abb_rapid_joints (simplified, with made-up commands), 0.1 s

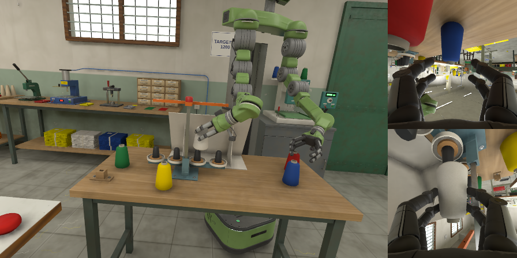R joints 31 13 21 57 69 148 136, 310 -546 200, -69 -42 -59, 52 -85 0, 50, tips 18 -32 146, 18 34 146, -18 30 146, -18 -29 146. L joints -19 -7 56 20 -128 58 -18, 518 -139 134, 24 -83 -51, 96 29 -3, 71, tips 18 43 147, 18 -43 147, -18 -43 147, -18 43 147. Torso joints 835. Base. Camera 1097 -974 452, -87 42 -25, 42 90 6
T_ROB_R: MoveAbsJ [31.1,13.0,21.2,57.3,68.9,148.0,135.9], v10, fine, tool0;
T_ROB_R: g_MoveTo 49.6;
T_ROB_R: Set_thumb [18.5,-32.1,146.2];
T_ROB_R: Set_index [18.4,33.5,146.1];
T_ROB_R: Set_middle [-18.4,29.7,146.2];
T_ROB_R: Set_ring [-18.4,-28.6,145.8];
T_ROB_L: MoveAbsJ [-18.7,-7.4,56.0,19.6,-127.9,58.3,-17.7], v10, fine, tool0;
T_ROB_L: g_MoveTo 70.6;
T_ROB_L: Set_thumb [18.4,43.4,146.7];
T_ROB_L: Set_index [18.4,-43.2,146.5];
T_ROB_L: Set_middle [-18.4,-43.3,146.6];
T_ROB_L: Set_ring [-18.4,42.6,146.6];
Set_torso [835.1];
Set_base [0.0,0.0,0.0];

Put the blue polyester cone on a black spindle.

T_ROB_R: MoveAbsJ [32.5,8.7,23.1,60.8,68.0,147.8,133.9], v200, fine, tool0;
T_ROB_R: g_MoveTo 35.2;
T_ROB_R: Set_thumb [18.3,-14.6,141.5];
T_ROB_R: Set_index [19.4,7.7,138.3];
T_ROB_R: Set_middle [-17.4,4.9,138.3];
T_ROB_R: Set_ring [-17.4,-5.5,138.8];
T_ROB_L: MoveAbsJ [-20.5,-6.1,56.1,17.5,-132.1,55.7,-14.6], v150, fine, tool0;
T_ROB_L: g_MoveTo 70.5;
T_ROB_L: Set_thumb [18.1,43.9,147.1];
T_ROB_L: Set_index [18.4,-43.5,146.7];
T_ROB_L: Set_middle [-18.4,-43.9,146.8];
T_ROB_L: Set_ring [-18.4,42.0,146.5];
